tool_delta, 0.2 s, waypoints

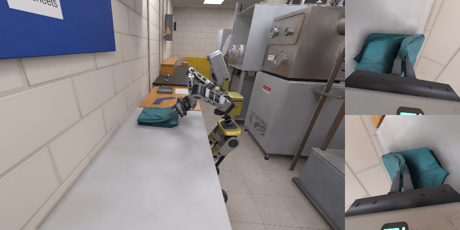R 33 547 1425, -81 58 10, 57 82 -7, 6. L 8 547 1225, -81 58 11, -57 -82 7, 8. Base. Camera 1501, 2 41 91, 100 -4 0

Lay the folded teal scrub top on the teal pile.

R500502500499500500499 L500498500500500500497 B500500500
